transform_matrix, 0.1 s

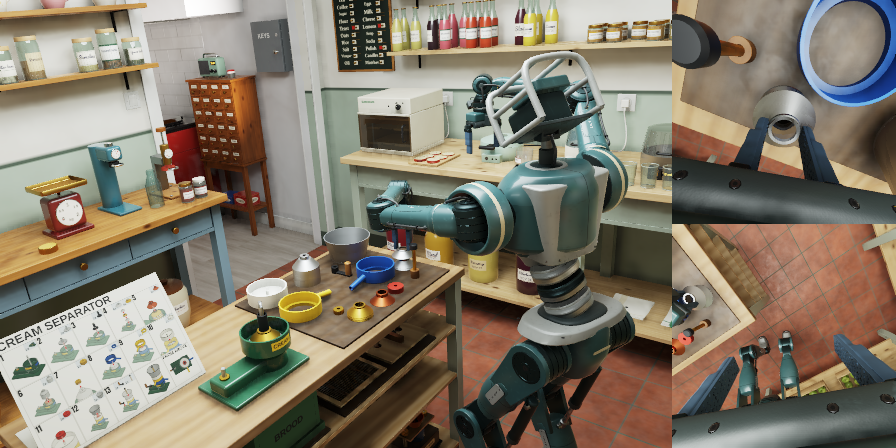R 476 -203 397, 0 0 -100, 0 -100 0, 110. L 568 85 86, 1 -1 -100, 85 53 0, 37. Base. Camera -955 1119 870, 83 -43 -35, -49 -87 -10
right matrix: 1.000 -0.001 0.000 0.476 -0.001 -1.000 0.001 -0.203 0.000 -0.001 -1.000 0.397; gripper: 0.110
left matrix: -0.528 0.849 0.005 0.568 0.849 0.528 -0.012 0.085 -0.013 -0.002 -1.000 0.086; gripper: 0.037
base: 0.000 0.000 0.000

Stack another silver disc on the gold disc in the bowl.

right matrix: 1.000 -0.001 0.000 0.476 -0.001 -1.000 0.000 -0.203 0.000 0.000 -1.000 0.397
left matrix: -0.529 0.849 0.004 0.557 0.849 0.529 -0.011 0.112 -0.011 -0.003 -1.000 0.118; gripper: 0.028
